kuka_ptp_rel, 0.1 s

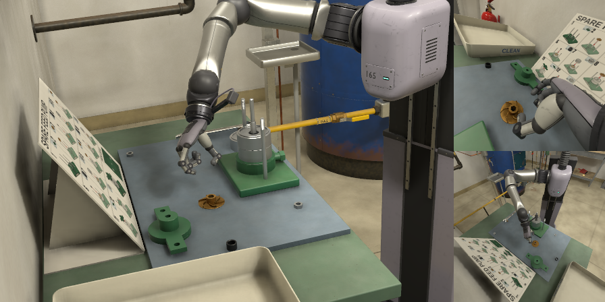R joints 112 49 49 98 94 20 -128, 572 -103 81, -4 47 -88, 100 7 -1, 28, tips 13 11 91, 13 67 91, 5 37 62, -8 34 55. Torso joints 779. Base. Camera 1228 890 658, -53 -74 -41, -79 61 -8

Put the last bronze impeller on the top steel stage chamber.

PTP_REL {A1 -2.81, A2 -0.22, A3 2.21, A4 -1.82, A5 2.86, A6 0.50, A7 -5.26}
GRIP(28.5)
